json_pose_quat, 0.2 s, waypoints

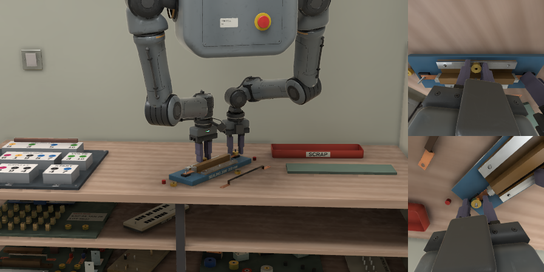R 441 -140 46, 0 0 -100, -7 100 0, 32. L 390 -3 45, 0 0 -100, 41 -91 0, 27. Base. Camera -1661 489 713, 94 -23 -27, -24 -97 -1
{"right": {"position": [0.441, -0.140, 0.046], "rotation": [0.000, 0.037, -0.999, 0.001], "gripper": 0.032}, "left": {"position": [0.390, -0.003, 0.045], "rotation": [0.001, 0.977, 0.212, 0.000], "gripper": 0.027}, "base": [0.000, 0.000, 0.000]}

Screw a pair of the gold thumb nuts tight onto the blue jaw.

{"right": {"position": [0.441, -0.139, 0.046], "rotation": [0.002, 0.261, -0.965, 0.000]}, "left": {"rotation": [0.000, 0.903, 0.429, 0.000]}}
